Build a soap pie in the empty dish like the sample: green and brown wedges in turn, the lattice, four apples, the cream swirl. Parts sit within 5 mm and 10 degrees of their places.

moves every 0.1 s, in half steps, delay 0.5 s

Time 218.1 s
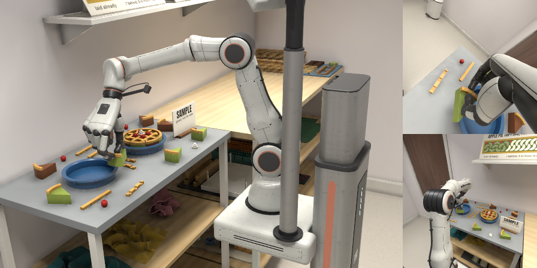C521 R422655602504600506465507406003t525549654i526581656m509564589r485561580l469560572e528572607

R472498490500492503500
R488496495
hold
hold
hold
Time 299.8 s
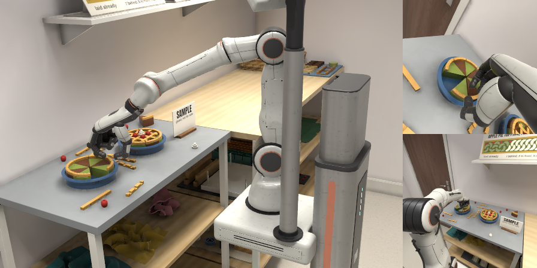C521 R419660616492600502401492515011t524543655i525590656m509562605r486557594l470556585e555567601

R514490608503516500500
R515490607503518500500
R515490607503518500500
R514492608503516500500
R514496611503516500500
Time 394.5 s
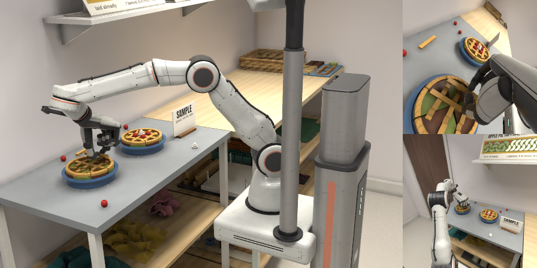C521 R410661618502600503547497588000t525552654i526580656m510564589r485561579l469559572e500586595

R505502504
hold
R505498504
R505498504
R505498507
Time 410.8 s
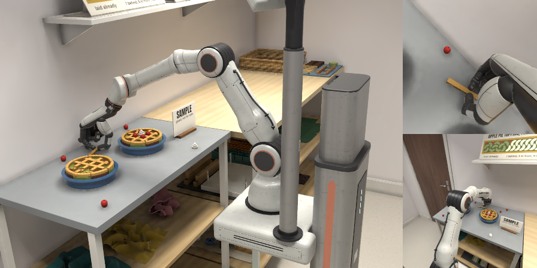C521 R393678675500600500403500524000t525552654i526580656m509562601r486557590l470556581e512582624

R500464435499464502500m500500496r500501496l500501497
R500464432499462502500
R500466432497462500500m500501497r499502498l500501498
R501470433497462500500
R501478430497460500500m500502498r499502499
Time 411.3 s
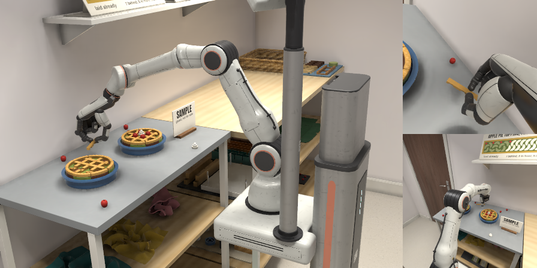C521 R392667668499600500401499510000t525552654i526580656m509562594r486557584l470558575e515580622

R501488430497460500500
R501498433497462500500
R501500433497462500500
R501500430496462499500
R500498432494462501500
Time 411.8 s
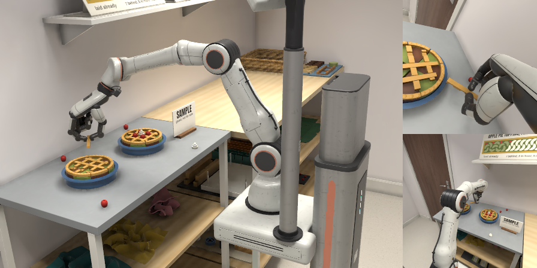C521 R392658650498600501403498475000t525552654i526580656m509563590r486559580l469559573e516578619

R500500432496462502500
R501500433497462500500
R501500433497462500500
R500502438496464499500
R501508446497470497500
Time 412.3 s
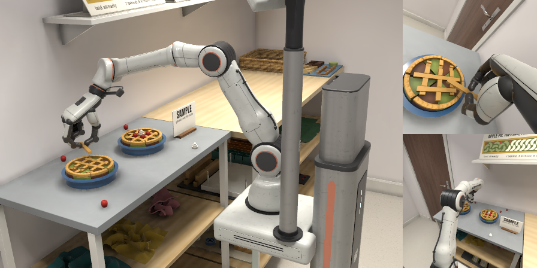C521 R391657631498600500419498442000t525552654i526580656m509564589r485560580l469559573e513580617

R500512456498476499500
R503514466497482500500
R502512478497488500500
R502506491497494500500
R503500497
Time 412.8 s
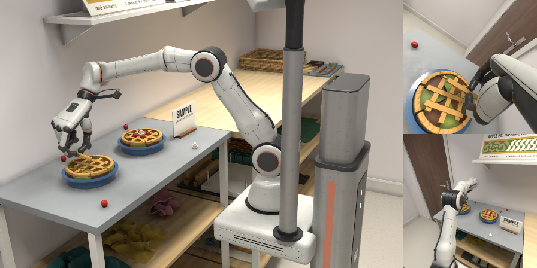C521 R391658613497600498443497418000t525552654i526580656m509564589r485560580l469559573e506583616

hold
hold
R510502503501504493500
R518508507502506488500
R513510506504504493500
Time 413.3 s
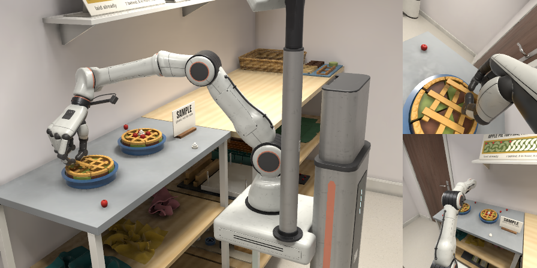C521 R391661607498600496454496411000t525552654i526580657m509564589r485560580l469559573e502586615

R506510502
R503508500500500500500
R502508501
R503504503
R503502500
hold
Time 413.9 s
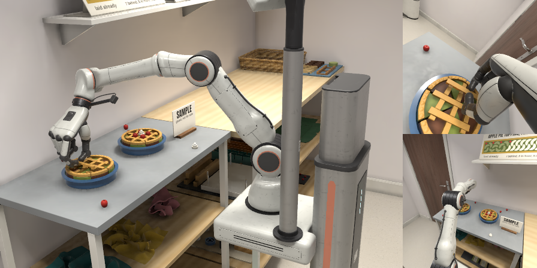C521 R393663607503600497451499413000t525552654i526580657m509564589r485560580l469559573e502586615

R500498497
R500498497
R501500496
R501498496
hold
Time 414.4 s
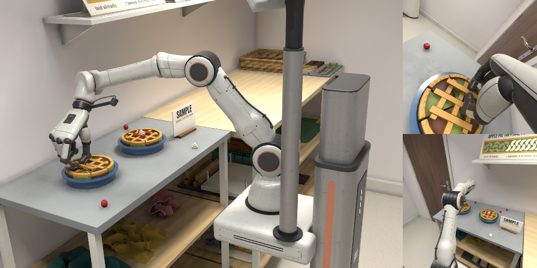C521 R393665607503600497451499413000t525552654i526580657m509564589r485560580l469559573e501586615

R502498501
R503500503
R505500504
R505498504
hold
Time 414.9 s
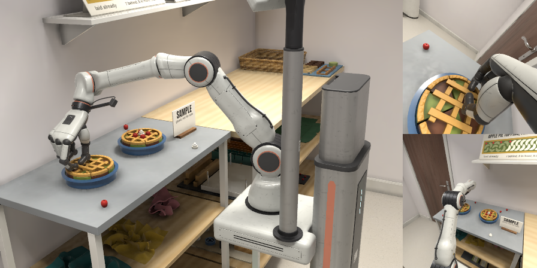C521 R393665606503600497451499413000t525552654i526580657m509564589r485560580l469559573e501587614

hold
R500498503498502496500
R497500503495504491500
R496500505495502491500
R497502503496500492500
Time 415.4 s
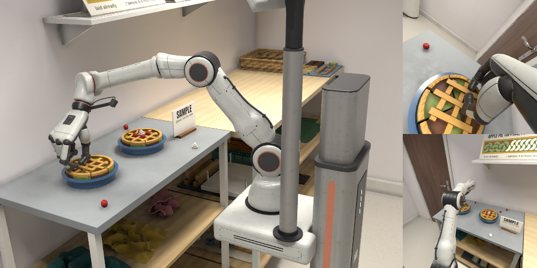C521 R393666607503600497451499413000t525552654i526580657m509564589r485560580l469559573e501587614

R499500502497500495500
R500500503498500496500
hold
R503498500502500501500
R507500498502500504500
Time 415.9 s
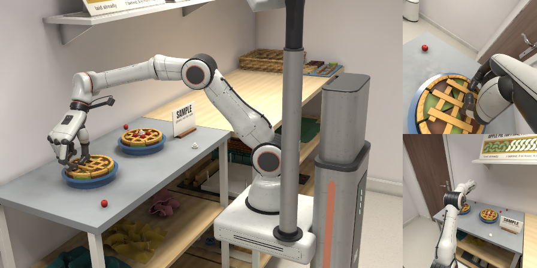C521 R392666607508600495450500413000t525552654i526580657m509564589r485560580l469559573e498589616

R507500498502500507500
R507498498503500505500
R506498499502500504500
R503498500
R500498503500500500500
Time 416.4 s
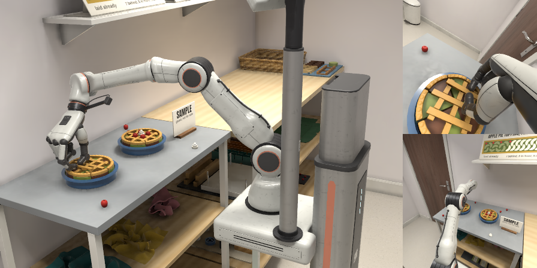C521 R392666607511599494450500413000t525552654i526580657m509564589r485560580l469559573e496591616

R499498502502500501500
R500498503503500505500
R502498501504500508500
R502498501504500508500
R503498503
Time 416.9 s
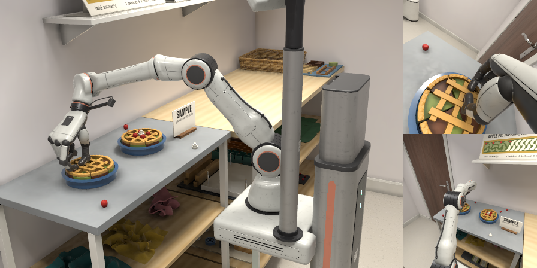C521 R393666607507600495450500413000t525552654i526580657m509564589r485560580l469559573e499589615

R506498502500502500500
R507498504498504499500
R509498502500504500500t500506498r500501499
R506496502500502500500
hold
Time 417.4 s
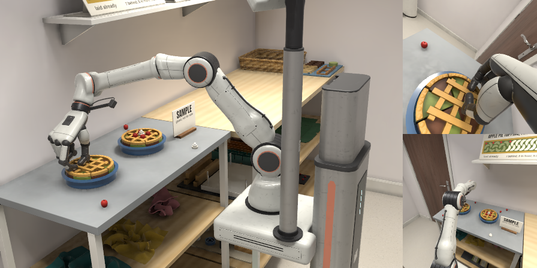C521 R392666607503600498450499413000t525552654i526580657m509564589r485560580l469559573e501587615

hold
hold
hold
Rt500505498i501494497
Rt500502499i500498499
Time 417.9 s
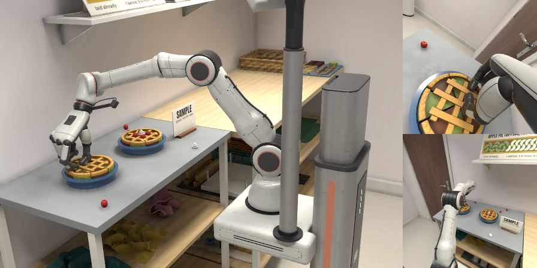C521 R393666608503600497448499415000t525552654i526580657m509564589r486561580l469559572e502586615

Rt500499500i500501500
Rt500498500
Rt500498500i500502500
Rt500497500i500503500
Rt500497500i499503500
Rt500499500i499503500m500499504r500499502l500499502
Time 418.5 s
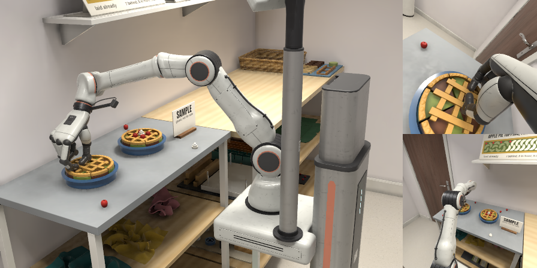C521 R393666608503600497448499415000t525552654i526580657m509564589r486561580l469559572e502586615

R503498500m500499508r500496505l500499505
Rm500499508r500497509l500498506
Ri500501500m499500508r500500506l501499503
Rm500500503r500501505l501500502
Rm500500503r500500503l501500502
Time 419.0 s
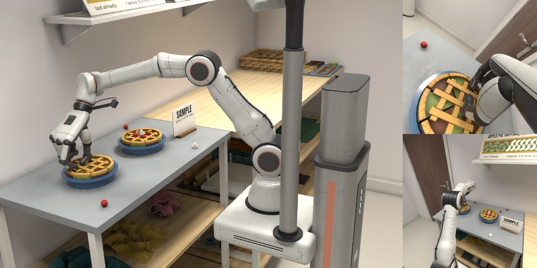C521 R393666608503600497448499415005t524548654i525584657m509564589r486561580l469559572e502586615

Rm500500502
Rm500500502l500499502
R502496501m500499502
R503486500
R504474498m500500502r500500501l501499502
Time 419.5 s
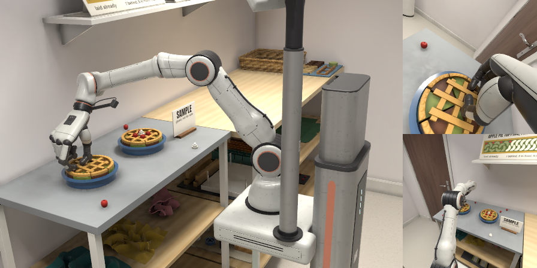C521 R393666608503600497448499415005t524548654i525586657m509563599r486558589l469558579e502586615

R512462486500504500500m500500502r500500502l501500502
R522462471500510500500l501500502
R537476450502516501500m499500502r500500502l500499502
R550496435502522501500
R558506421503524503500
R560510419503526503500
